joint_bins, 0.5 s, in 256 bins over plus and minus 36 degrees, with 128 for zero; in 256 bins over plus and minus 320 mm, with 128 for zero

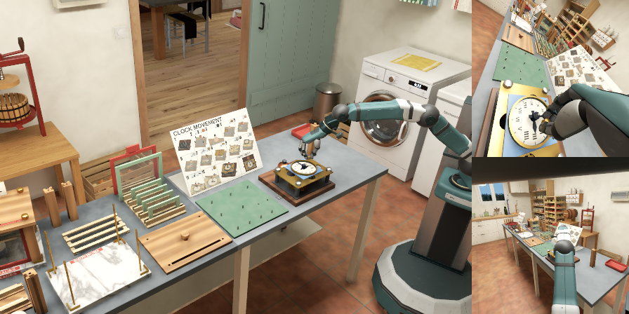R joints 58 43 54 47 2, 454 -612 163, 1 2 -100, 50 -86 -1, 8, tips 15 34 124, 21 56 125, 4 58 126. Torso joints 471. Base. Camera 2038 14 1186, -72 -46 -53, -55 83 3

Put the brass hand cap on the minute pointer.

125 141 109 134 128 0 128 128 128 128 128 128 128 128 128 128 128 128 128
